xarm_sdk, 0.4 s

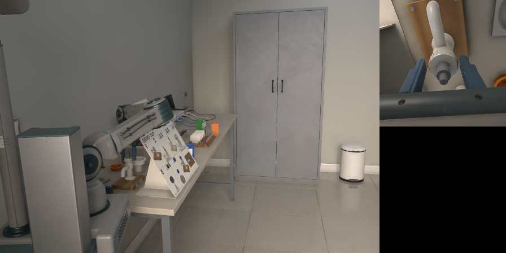R 641 -49 127, -1 1 -100, 37 93 0, 50. Base. Camera -1037 -361 654, 97 1 -22, 0 -100 -4
arm.set_servo_cartesian([640.7, -48.9, 126.8, 179.7, -0.7, 158.2])
arm.set_gripper_position(388)
base.move(0.0, 0.0, 0.0)

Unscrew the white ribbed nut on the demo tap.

arm.set_servo_cartesian([640.4, -49.2, 126.3, 180.4, -0.6, 105.6])
